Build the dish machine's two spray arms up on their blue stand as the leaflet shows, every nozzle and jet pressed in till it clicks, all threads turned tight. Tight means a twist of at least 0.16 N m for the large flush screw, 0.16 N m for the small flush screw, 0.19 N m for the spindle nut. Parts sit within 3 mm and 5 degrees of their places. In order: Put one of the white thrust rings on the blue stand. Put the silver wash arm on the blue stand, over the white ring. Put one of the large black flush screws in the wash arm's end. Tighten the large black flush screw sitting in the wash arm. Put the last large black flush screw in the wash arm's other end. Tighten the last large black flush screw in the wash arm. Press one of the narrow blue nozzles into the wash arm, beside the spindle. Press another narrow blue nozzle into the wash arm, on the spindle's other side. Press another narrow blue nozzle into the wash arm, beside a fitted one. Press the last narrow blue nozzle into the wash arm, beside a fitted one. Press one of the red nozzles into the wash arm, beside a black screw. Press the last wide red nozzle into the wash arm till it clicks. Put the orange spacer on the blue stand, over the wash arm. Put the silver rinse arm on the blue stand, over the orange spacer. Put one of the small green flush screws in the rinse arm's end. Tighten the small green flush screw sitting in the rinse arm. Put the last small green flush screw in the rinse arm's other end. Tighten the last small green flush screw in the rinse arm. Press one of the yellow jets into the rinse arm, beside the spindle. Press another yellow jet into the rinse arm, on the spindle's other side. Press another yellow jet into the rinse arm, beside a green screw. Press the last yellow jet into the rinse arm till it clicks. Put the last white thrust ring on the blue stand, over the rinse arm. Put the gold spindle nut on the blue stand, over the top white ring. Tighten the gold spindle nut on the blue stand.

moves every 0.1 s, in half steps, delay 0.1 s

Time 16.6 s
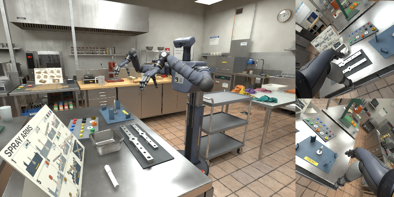C515 R446544614500600500412500453096t515488623i521606624m504606625r487607622l472604602e479537694 L503552509500600500588500547096t515512623i521394624m504394625r487393622l472396602e589543490

hold
B501500503
L500500500 B503500510
B506500519
B509500529
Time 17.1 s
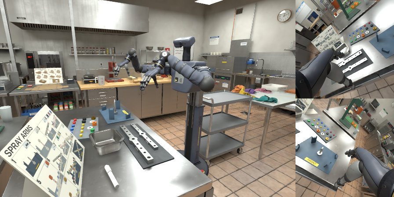C515 R445544609500600500413500450096t515488623i521606624m504606625r487607622l472604602e476537690 L506551506500600500587500550096t515512623i521394624m504394625r487393622l472396602e592543489

R499500496 L501502494 B511500538
R501500494 B514501547
B517501555
B519501561
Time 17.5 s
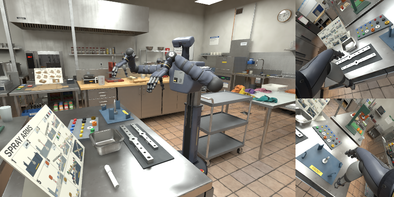C515 R444544580500600500422500437096t515488623i521606624m504606625r487607622l472604602e463537669 L521551488500600500578500563096t515512623i521394624m504394625r487393622l472396602e606543486

R499500496 B520501566
L502500499 B522501572
B523502576
L503500498 B524502579
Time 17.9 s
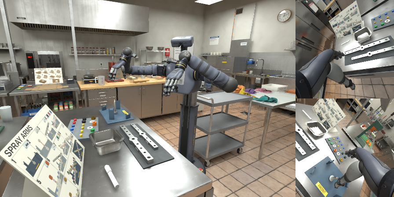C515 R449544546500600500436500423096t515488623i521606624m504606625r487607622l472604602e450536633 L542552471500600500564500577096t515512623i521394624m504394625r487393622l472396602e629543485

B524502579
B525502579
B525502579
B524502576
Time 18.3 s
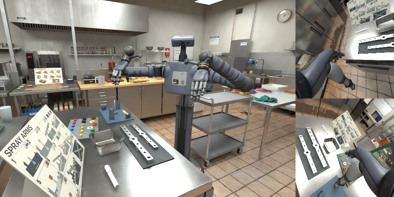C515 R467544501500600500459500409096t515488623i521606624m504606625r487607622l472604602e444536590 L577552454500600500541500591096t515512623i521394624m504394625r487393622l472396602e653543491

B522502573
B521502569
B520502564
B518501557
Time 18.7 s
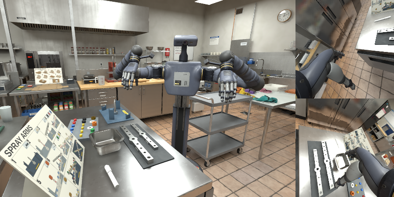C515 R489544471500600500479500402096t515488623i521606624m504606625r487607622l472604602e448536552 L606552448500600500521500598096t515512623i521394624m504394625r487393622l472396602e674543500

B515501549
R498500504 L497498502 B513501542
B510501535
R498498504 B508501526
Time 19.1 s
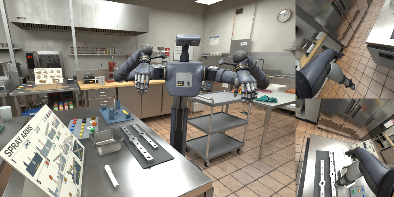C515 R504544456500600500491500400096t515488623i521606624m504606625r487607622l472604602e454536530 L623552447500600500509500600096t515512623i521394624m504394625r487393622l472396602e685543508

L498500501 B505501516
R497500502 L496500501
hold
hold
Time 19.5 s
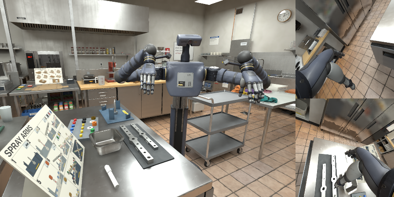C515 R506544454500600500493500400096t515488623i521606624m504606625r487607622l472604602e455537525 L625552447500600500507500600096t515512623i521394624m504394625r487393622l472396602e687543509

hold
hold
R502500499
hold
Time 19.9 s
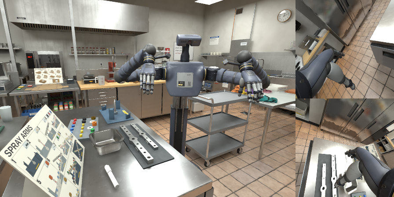C515 R506544454500600500493500400096t515488623i521606624m504606625r487607622l472604602e455537525 L625552447500600500507500600096t515512623i521394624m504394625r487393622l472396602e687543509

hold
B500500500
Ri499500500m500493500r500499500
Ri497500500m500467494r500480501l501492504
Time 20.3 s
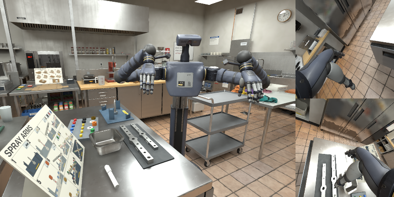C515 R505544455500600500493500400096t515488623i521606624m504605625r487607622l472604602e455537525 L625552447500600500507500600096t515512623i521394624m504394625r487393622l472396602e687543509

Ri495500500m501444473r501448487l503463506
Ri495500500m502448456r502436457l507439486
Rm502470459r502456447l507444457
Rm501491477r502484459l505472452
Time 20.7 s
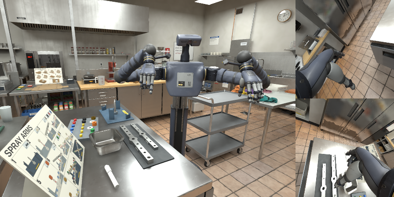C515 R505544454500600500493500400072t515488623i516605624m506545585r489541585l478544591e455537525 L625552447500600500507500600096t515512623i521394624m504394625r487393622l472396602e687543509

Rm501498492r501498485l501496470
Rm500499495r500500498l500500493
Rr500500498l500500498
R498500501t500502501i500494502m500500497r500501496l500500498
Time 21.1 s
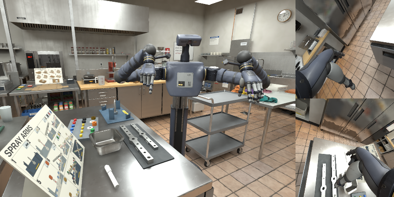C515 R505544454500600500493500400072t515488623i515605624m506543575r490540569l479538562e455537525 L625552447500600500507500600096t515512623i521394624m504394625r487393622l472396602e687543509

R481500511500506497500t500511502i500484502
R456500524498514494500t500512501i500484501
R431500538497522492500t500513501i500488500
R416500547498528490500i500491499
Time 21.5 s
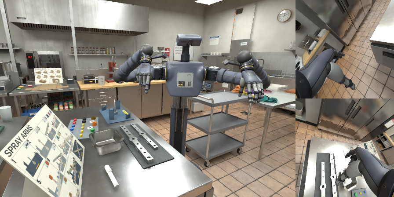C515 R497544459504600499483499401052t515499625i515589625m506544574r490540566l479539559e450538532 L625552447500600500507500600096t515512623i521394624m504394625r487393622l472396602e687543509

R407502553496530488500i500490500
R405502552496532488500t500502498i500495500
R407512553496532488500t500507499i500495500
R409524551496530491500t500510500
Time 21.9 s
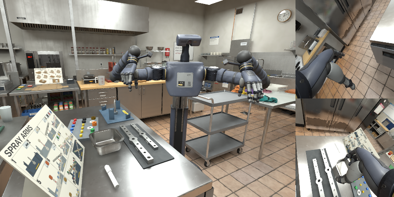C515 R474546470513599493457500410039t515507624i515580625m506544574r490540566l479539559e441539552 L625552447500600500507500600096t515512623i521394624m504394625r487393622l472396602e687543509

R409536551496530491500t500501500
R412542549496530491500t500510500i501487499m500500498r500500499l500500499
R416548547493528490500t500503500i499500500m499500500r500500501l501500500
R418554547491528491500i500502500m500500501
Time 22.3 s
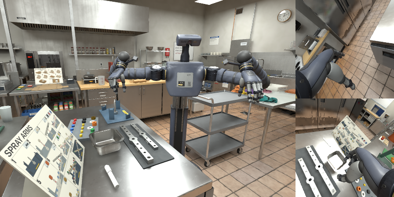C515 R457554479518598487441500419028t515515625i516572625m506544573r490540566l479539559e436535577 L625552447500600500507500600096t515512623i521394624m504394625r487393622l472396602e687543509

R418554547493528493500t500501500m500500501r500500501l500500501
R418554547493528493500e515470580
R420556546493528493500
R419556544491526494500
